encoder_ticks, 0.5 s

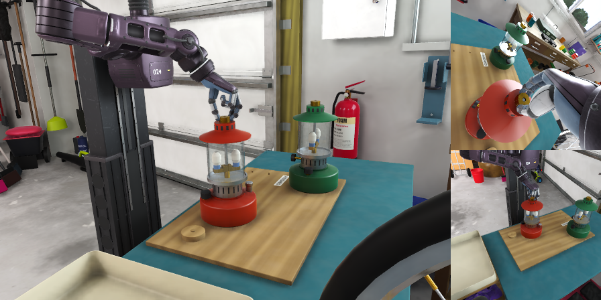R joints 109 67 -119 125 73 -44 28, 442 -174 1111, -2 0 -100, 80 60 -2, 20, tips 10 23 104, 20 54 105, 5 56 106, -8 33 51, -18 34 46. Torso joints 805. Base. Camera 870 -968 1281, -46 84 -28, 88 47 -4
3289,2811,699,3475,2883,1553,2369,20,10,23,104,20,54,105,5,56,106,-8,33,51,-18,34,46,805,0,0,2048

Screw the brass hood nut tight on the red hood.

3228,2744,769,3575,2618,1257,2988,4,17,40,99,18,45,103,5,45,101,-8,34,48,-18,34,43,805,0,0,2048
